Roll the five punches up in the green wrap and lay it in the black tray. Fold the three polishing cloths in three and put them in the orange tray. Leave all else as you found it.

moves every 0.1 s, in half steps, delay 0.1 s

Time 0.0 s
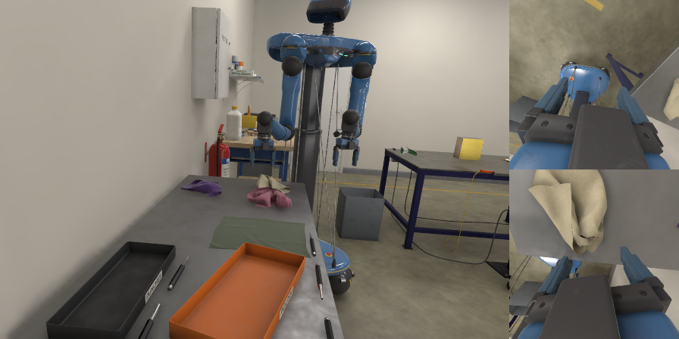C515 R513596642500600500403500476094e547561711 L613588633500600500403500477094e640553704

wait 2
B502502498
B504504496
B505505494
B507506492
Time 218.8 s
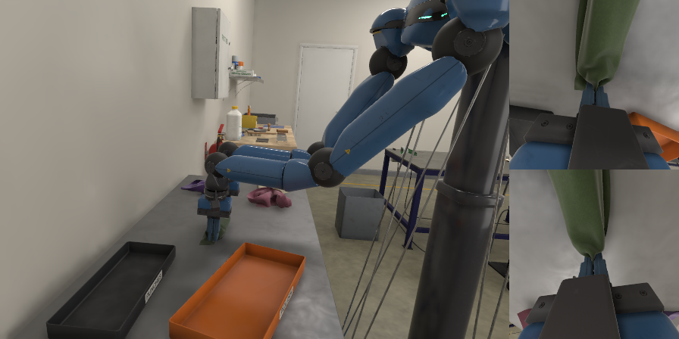C515 R477617527497600500400497508007e559556524 L473617477498600500600502492006e545547441

R510506498
R503504500 L503502500
hold
hold
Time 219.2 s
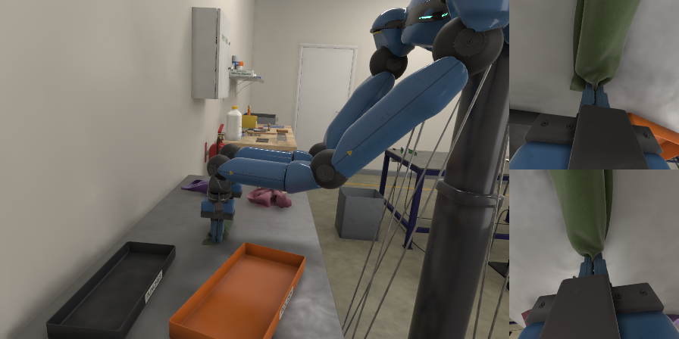C515 R479618527499600500400499508007e560557524 L475618477499600500600501492006e546548441

hold
hold
R500498500 L500498500500500500500
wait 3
R503502500500500500519 L500504500501500499520
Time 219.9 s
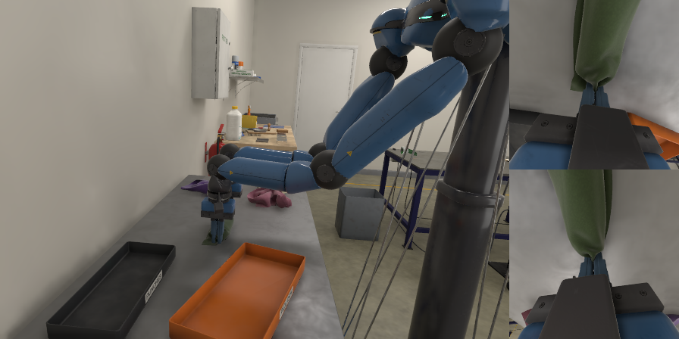C515 R479618527499600500400499508007e559557524 L475618477499600500600501492006e546548441

R503504500501500499500 L500506500500500497500
hold
hold
hold
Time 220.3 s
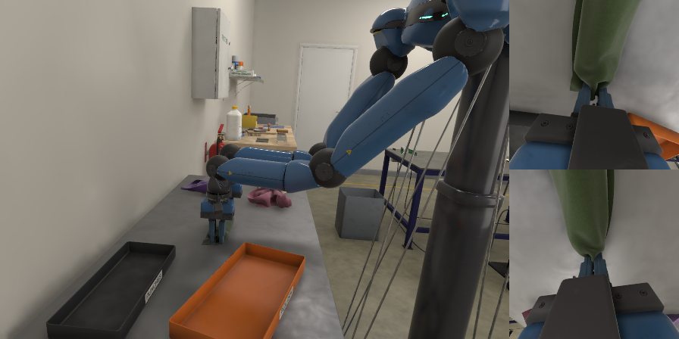C515 R480618527500600500400500508007e559557524 L475619477500600500600500492025e545547441

R500498500 L500498500
R500488500 L499488499
R499476501 L499476499
R497468503 L499468499
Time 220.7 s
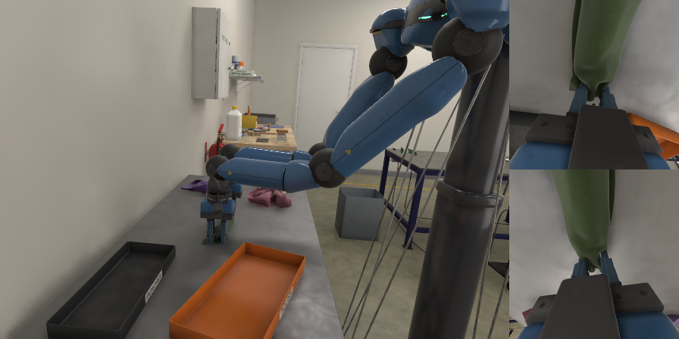C515 R480618527500600500400500508026e559557524 L475618477501600500600499492026e545547441

R493464502 L493466499
R479468502 L477468500
R462474502 L463472504
R455482504 L458482504
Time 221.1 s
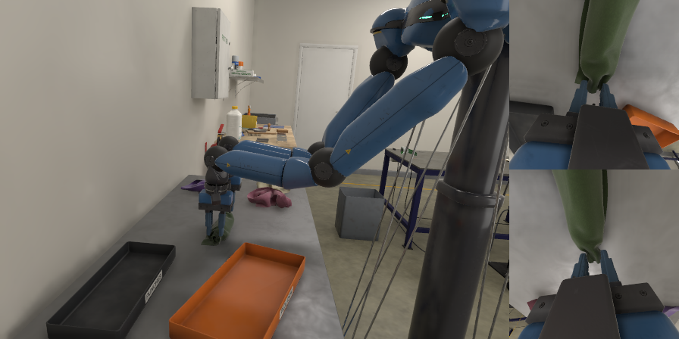C515 R476610527500600500400500508026e555554524 L472610477500600500600500492026e542544442

R460486504 L459488502
R476492502 L476492502
L493494502
hold
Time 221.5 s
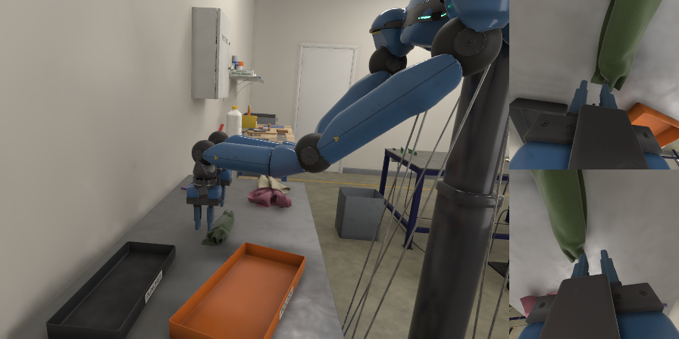C515 R469608528500600500400500508026e549550525 L465608477501600500600499492026e536538444

hold
L501500499
R500500500
L499502499
